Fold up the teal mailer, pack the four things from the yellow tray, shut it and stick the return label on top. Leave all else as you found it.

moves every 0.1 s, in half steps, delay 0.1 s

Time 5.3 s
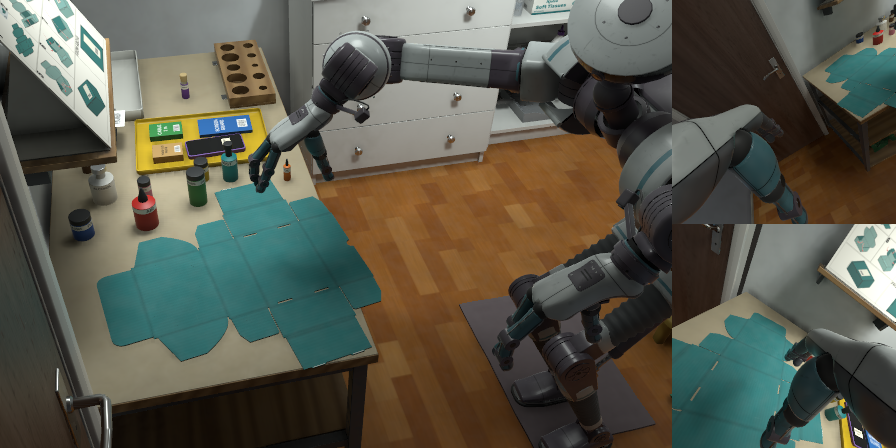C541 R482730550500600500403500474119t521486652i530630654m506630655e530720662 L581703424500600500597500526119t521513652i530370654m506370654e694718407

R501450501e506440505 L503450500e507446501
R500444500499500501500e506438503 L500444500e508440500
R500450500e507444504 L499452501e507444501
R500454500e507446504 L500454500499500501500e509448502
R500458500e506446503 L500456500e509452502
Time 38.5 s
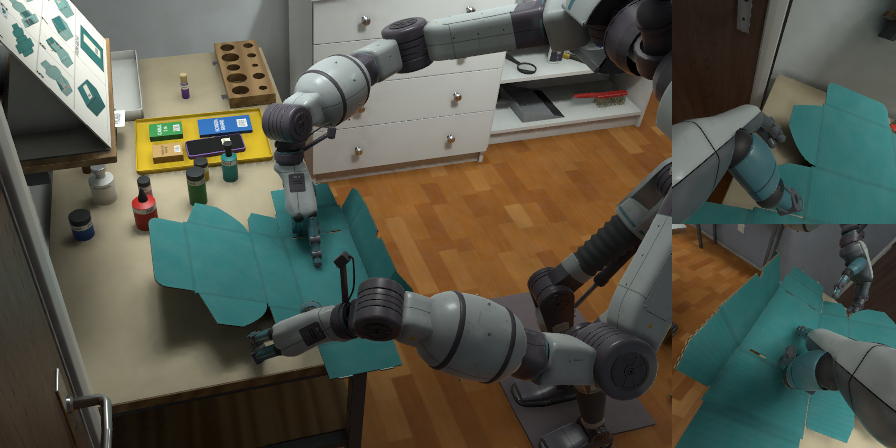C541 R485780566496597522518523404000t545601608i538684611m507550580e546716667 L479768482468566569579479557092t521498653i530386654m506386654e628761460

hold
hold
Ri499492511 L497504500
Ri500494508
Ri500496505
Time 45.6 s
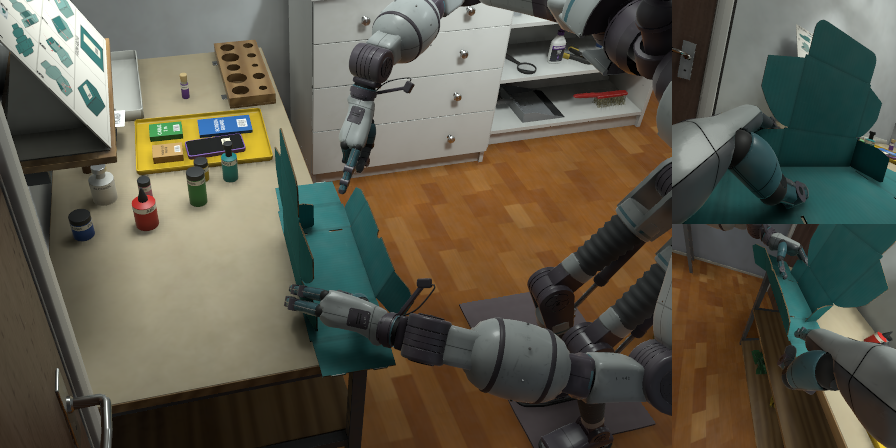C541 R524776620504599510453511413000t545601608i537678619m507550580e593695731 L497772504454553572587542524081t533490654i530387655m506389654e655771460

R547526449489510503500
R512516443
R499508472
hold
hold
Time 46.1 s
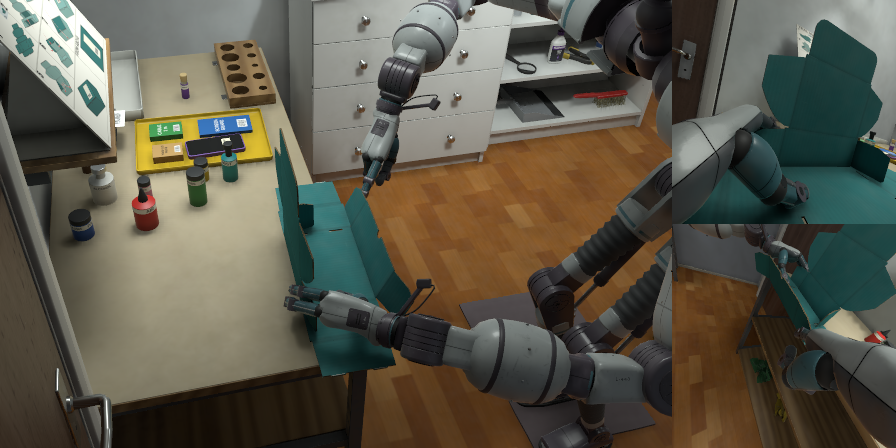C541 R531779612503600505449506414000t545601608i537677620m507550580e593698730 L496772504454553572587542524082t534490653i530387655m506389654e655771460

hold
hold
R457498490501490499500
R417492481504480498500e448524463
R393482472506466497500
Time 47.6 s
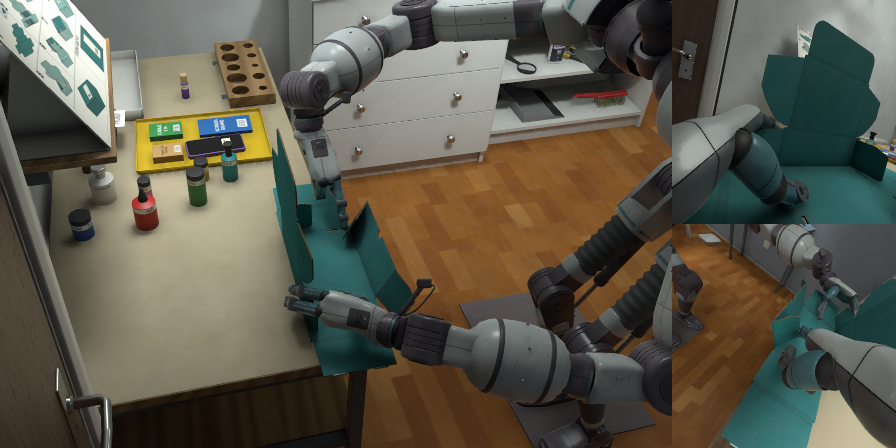C541 R495769583492597521531522408000t545601608i537676620m507550580e552710685 L496772504454553571587542525082t534490653i530387655m506389654e656771460

R483496571500528500500i504496505e528484555
R488494592499536499500i502498502e544478579
R504490596499540499500i498501498e556476587
R529474595500548500500i497504495e568466598
R555460588503558500500e578454604
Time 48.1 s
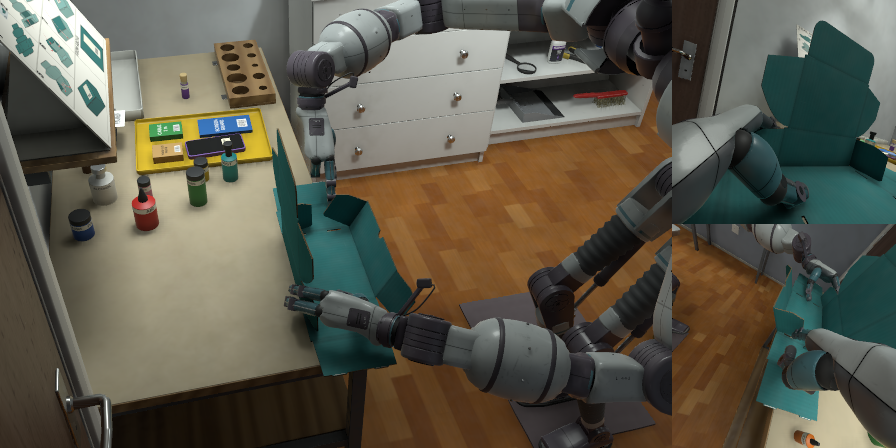C541 R497765605500598522499522402000t545601608i539675622m507550580e564704705 L496772504454553571587542525082t534490653i530387655m506389654e656770460

R577464576503564500500e586454601
R589482563500568500500i499501499e593452597
R593514547494570503500
R593540534489570506500
R589552522488568508500
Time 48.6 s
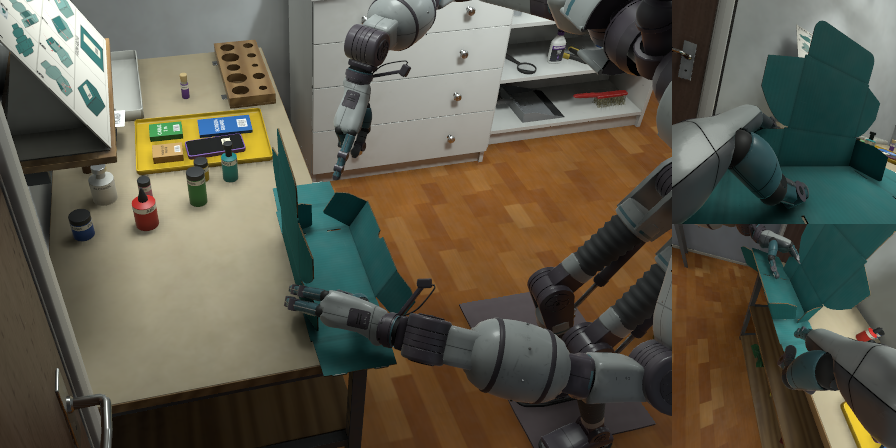C541 R520764620510598517442519421000t545601608i537677620m507550580e588693729 L496772504454553571587542525081t534490653i530387655m506389654e656771460

R580554514488564508500
R553538505490542505500
hold
R499506499
R496504499
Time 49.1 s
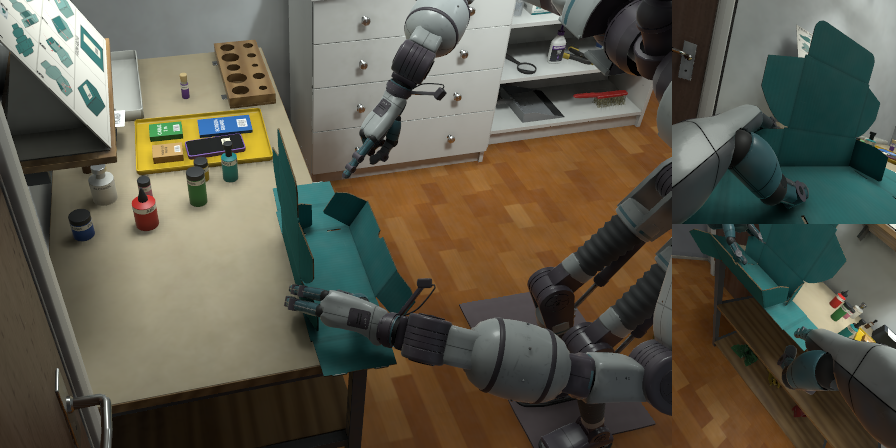C541 R532771622509599507420512442000t545601608i537677620m507550580e598690734 L496772504454553571587542525081t534490653i530387655m506389654e656771460

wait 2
Rt500499501i500499501
Rt500488516i498491510m500498510
Rt496461539i496480519m500508542
Rt486415546i494461529m499539566
Rt479401529i494461524m498578561
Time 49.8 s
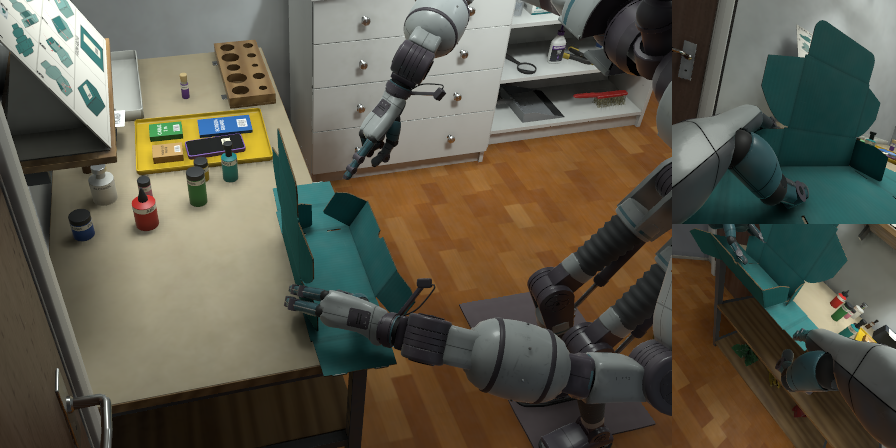C541 R532771622510599507420512441000t545590624i536669629m508547594e598690734 L496772504454553571587542525081t534490653i530387655m506389654e656771460

Rt483426510i496473515m498572534
Rt487457496i498488506m500545508
Rm500517499
hold
R498504496492510500500t498503501i500497501m500497500
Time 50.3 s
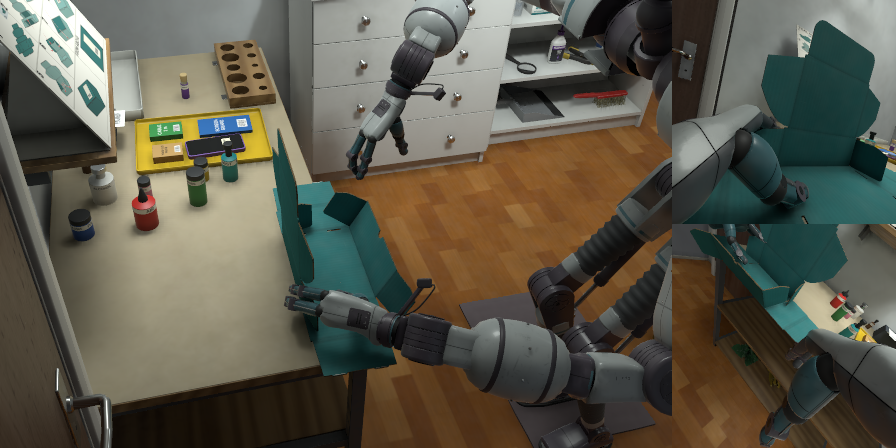C541 R532771622510599507420512441119t523489653i530630653m506627655e598690734 L496772504454553571587542525081t534490653i530387655m506389654e656771460

R498512487473532503500t499509501i500495501m500491500
R498520482459548503500t500512501i500492500m500488500
R499524477455552505500t500512500i500491500m500488500
R499522477455550505500t500510500i500494499m500489500
R499520475456550503500t500504500i500494499m500495500
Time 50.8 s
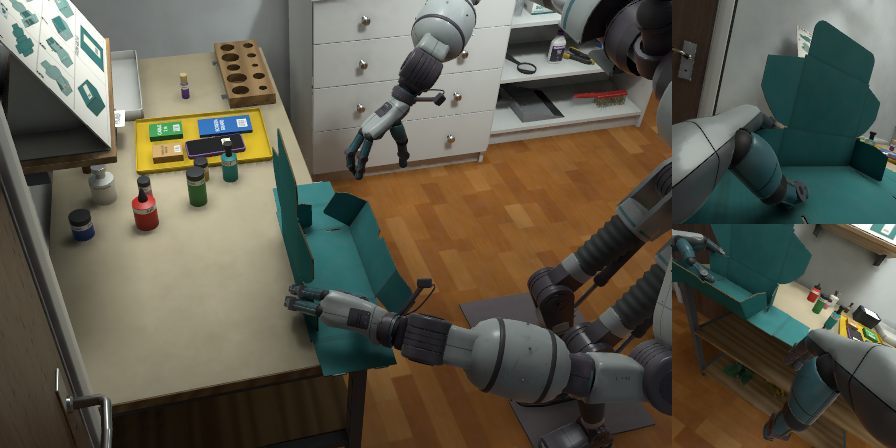C541 R532775616504597477405497470096t521501653i529618655m506616654e603689737 L496772504454553571587542525081t534490653i530387655m506389654e656771460

R497518473456550503500t500504500i500497500m500496500
R495518470455552505500t500502500i500496500
R492518468454554506500t500501500i500499500m500499500
R489518465451558506500i500501500e493580478
R486516465448560506500i500498500
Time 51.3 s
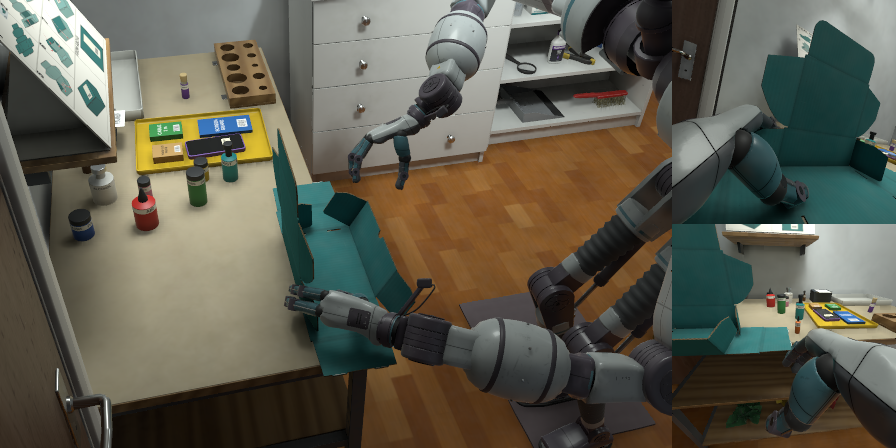C541 R529778608481580443402491520086t521505653i529613655m506611654e604702734 L496772504454553571587542525081t534490653i530387655m506389654e656771460

R484516464447560508500t500504500m500498500
R486526465448554515500t500510500i500493500m500496500
R486532471454544520500t500499500i500501500m500499500
R491530481468530523500t500497500i501500500e519600455
R495526485481516521500m500502500e530578465
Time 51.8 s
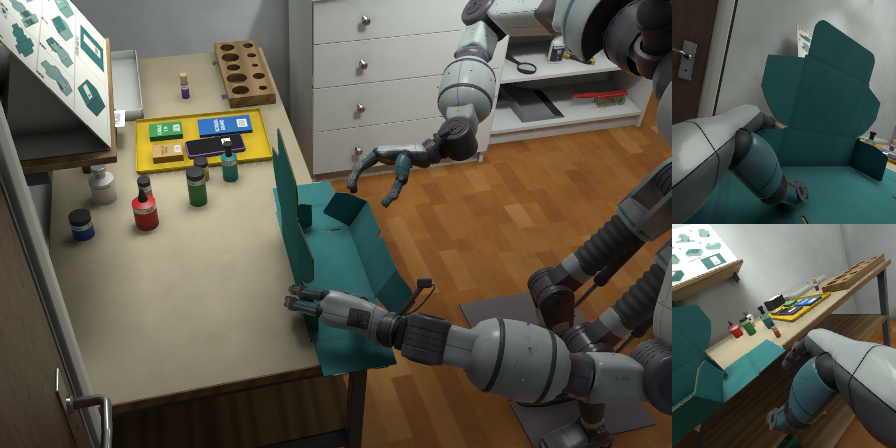C541 R525781599445546431422500563080t522509654i529610655m506608654e607731723 L496772504454553571587542525081t534490653i530387655m506389654e656771460

R497524486485510519500e555580469
R498524487487508518500e588598464
R497524489488508519500e615610451
R495524493488508519500e638616436
R480520495491508513500e622602427
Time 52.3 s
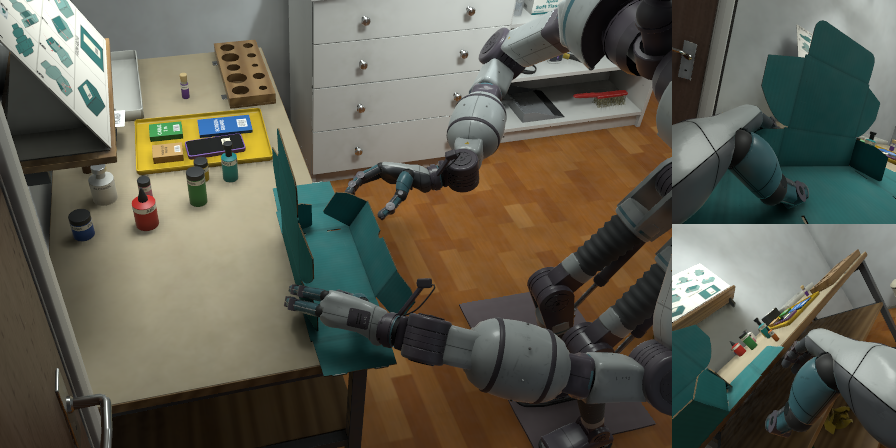C541 R524786596434529431427496568084t521506653i530610655m506610654e623750716 L496772504454553571587542525081t534490653i530387655m506389654e656771460

R456514489e573582426
R436504481e534566425
R430504479e518560424
R448488482503500503500e521548433
R475462488507498507500e532534451
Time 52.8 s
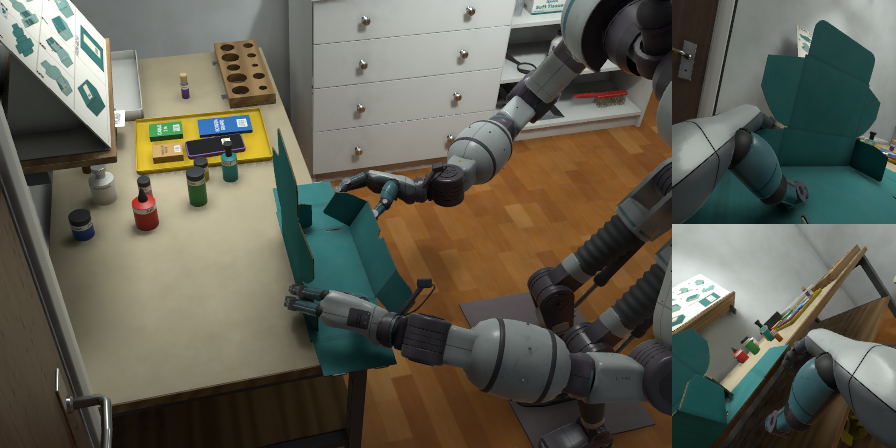C541 R510787592430522432430494571084t521506653i530610655m506610654e641773694 L496772504454553571587542525081t534490653i530387655m506389654e656771460

R495446490513496509500e531520472
R501440490517490511500i499500500e502498504
R499440483526484510500e462472538
R498438476534480507500e430450561
R501444466540478507500e412440563
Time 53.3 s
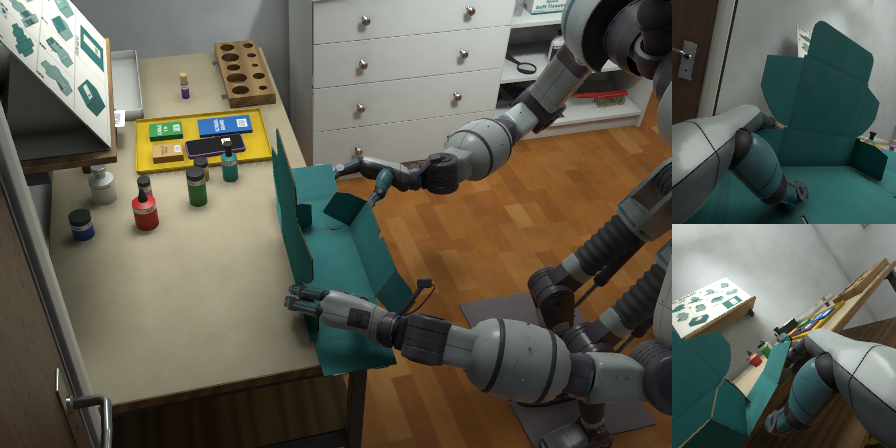C541 R510775590433527431426479564084t521506653i529610655m506610654e641772694 L496772504454553571587542525081t534490653i530387655m506389654e656771460

R504448457546478507500
R508458450546482507500i501499500
R509466446541490505500
R505474445534494507500e436492481
R495476446530494509500i501498500
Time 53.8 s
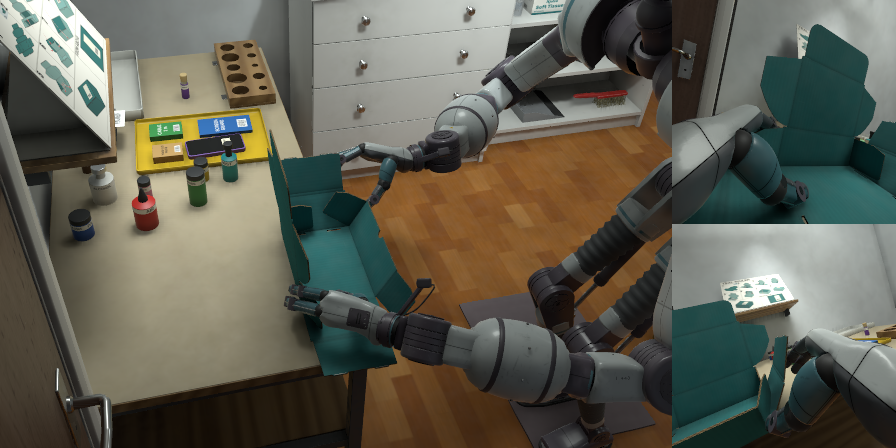C541 R512762577441551437420453538085t522506653i529611655m506610654e617761702 L496772504454553572587542525081t534490653i530386654m506389654e655771460

R483476457527492509500
R473476464523488508500
R476482475517490505500i501500500
R487492488
Ri501501500
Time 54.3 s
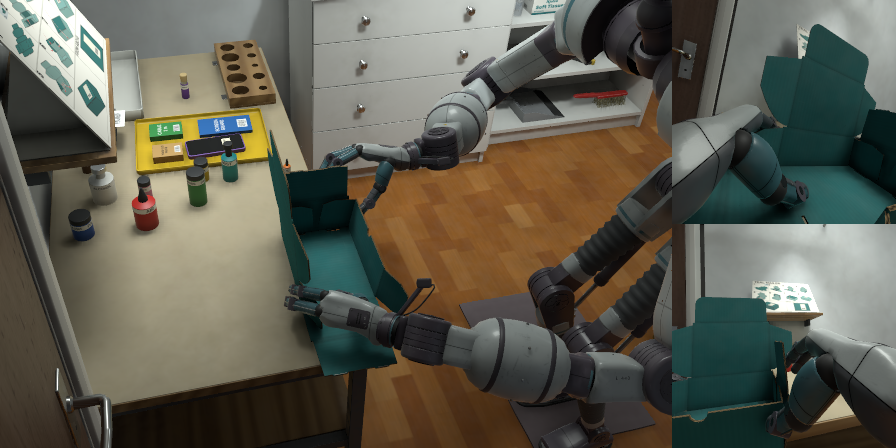C541 R508757569441559444422442522085t521505653i530609655m506610654e606759698 L496772504454553572587542525081t534490653i530387654m506389654e656771460

Rt501502500
Ri500501500
R493498493509490502500 L499520504
R488494484521474506500t501502500e452446532 L502520504
R485494478530464503500t501502500e429418541 L502520504
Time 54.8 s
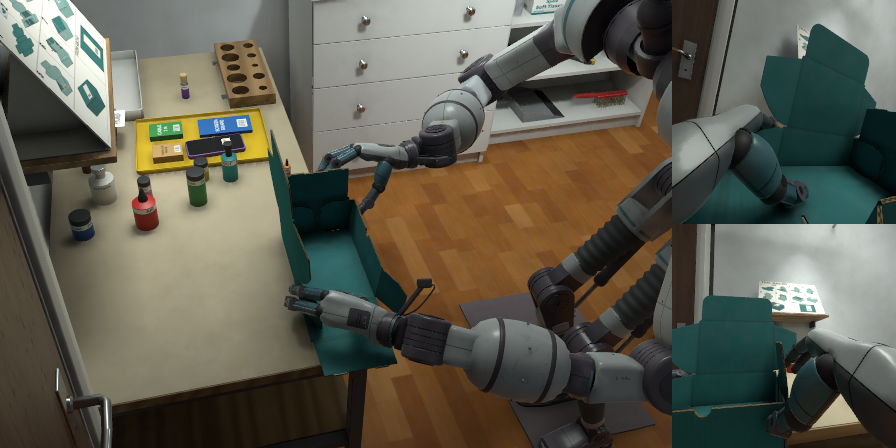C541 R508756567444562444422439511085t521505653i530610655m506610654e601754701 L497772504454553571587542525081t534489653i530387654m506389654e656771460

R486496476532460497500e422404540 L503520506
R486498476531458490500t501502500e426404530
R488502478529458483500t501503500e431412518
R488506481525462476500e435422508
R488510484521466471500e438428500
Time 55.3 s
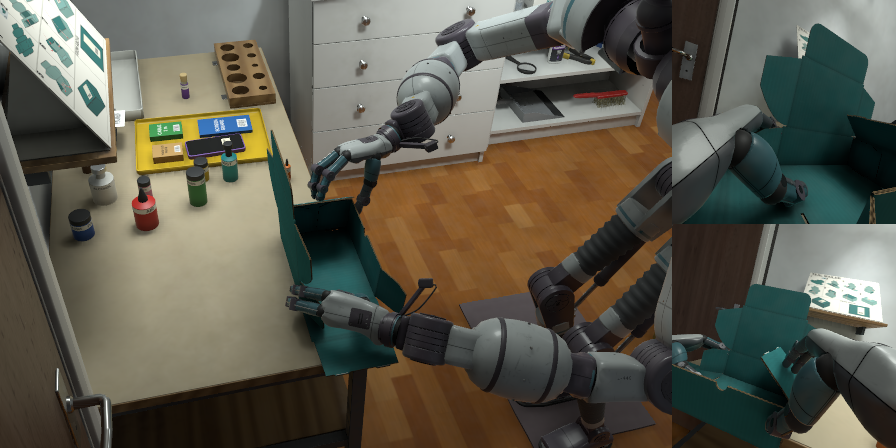C541 R506757562470580448420449468086t521505653i530611654m506610654e583733707 L497772504453552571587543525079t533487654i530386654m506389654e656771460

R488512486517468467500t501504500e439432493
R488516489513472463500e442432490
R486522492508474459500
R484522496504478455500t500502501
R483526501498482452500e468480479
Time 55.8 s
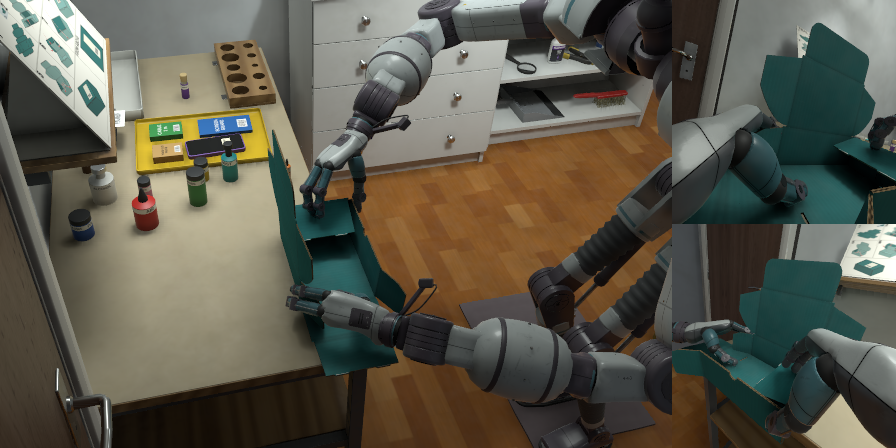C541 R505760560505588453420476446085t523506653i530610655m506612654e571719705 L497772504453552571587543525079t533487654i530386654m506389654e657771460

R485526505494484454500e488522472
R496518510502476474500m499498501e496534475
R505506515514464502500t498502500
R503502514524450522500m499497501
R488500513528440529500t499499500m499495500
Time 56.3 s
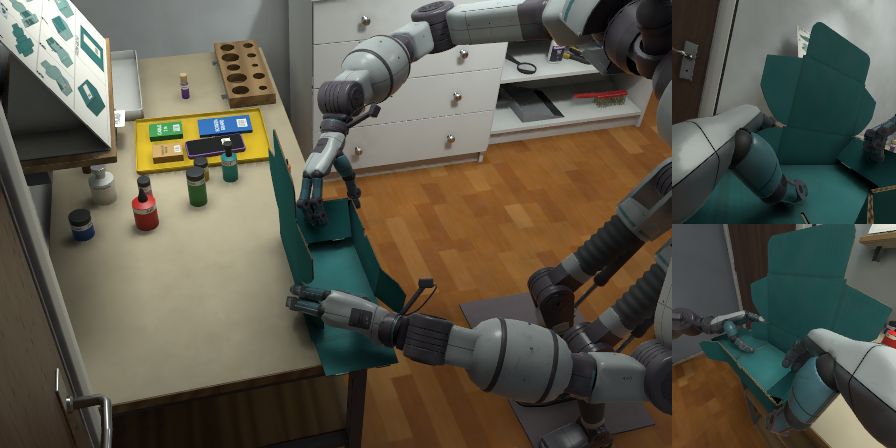C541 R505763562531587462432493427084t522508654i530610655m506613655e567720700 L497772504454552571587543525079t534487654i530386654m506389654e657771460

R476504511527434533500
R470508505523432534500m499495499
R469516501518430536500t500499499
R467524497513428536500
R469538496508432529500t500499500m499498500e469502445
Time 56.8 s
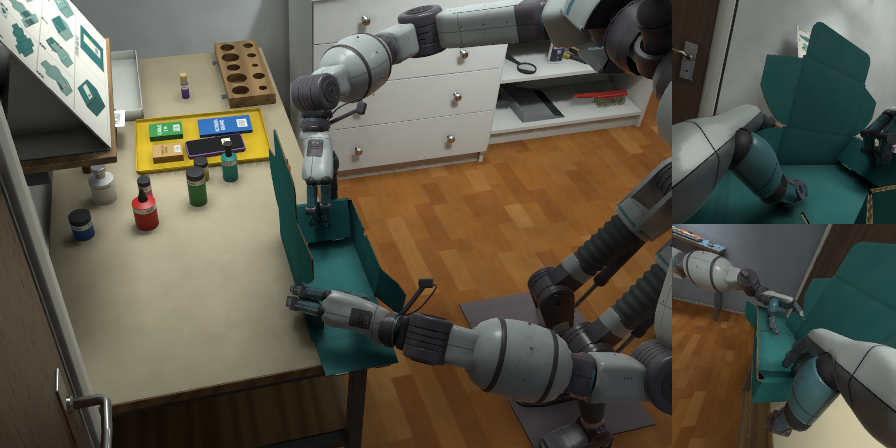C541 R499765565513599495489496401083t521507653i530610655m506609654e557717688 L497772504453552571587543525079t534487654i530386654m506389654e657771460

R472544496505440521500e472504447
R481532497503462511500m499499500
R491516498
R497504500501498501500
Rm500500501
